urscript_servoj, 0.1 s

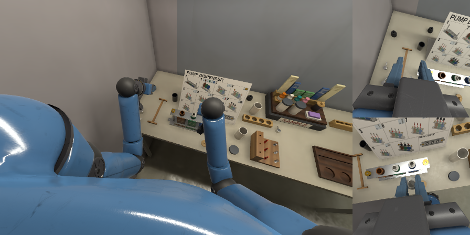R joints -34 15 124 -18 -113 23, 496 -16 1090, 50 -1 -87, -1 -100 1, 19. L joints 17 9 133 11 -97 -9, 543 313 1122, 71 2 -71, 4 -100 0, 38. Torso joints 742. Base. Head 18 58. Camera 96 21 1653, 50 16 -85, 31 -95 0
servoj([-0.5859, 0.2676, 2.1677, -0.3133, -1.9761, 0.4027]) # right
rq_move(204) # right
servoj([0.2923, 0.1560, 2.3181, 0.1838, -1.7013, -0.1573]) # left
rq_move(153) # left
set_torso([0.742])
set_base([0.000, 0.000, 0.0000])
set_head([0.3105, 1.0169])

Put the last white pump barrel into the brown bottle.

servoj([-0.6506, 0.3742, 2.0191, -0.3345, -1.9462, 0.4626]) # right
rq_move(220) # right
servoj([0.2928, 0.1561, 2.3178, 0.1851, -1.7011, -0.1576]) # left
set_base([0.000, 0.000, 0.0001])
set_head([0.3083, 1.0166])
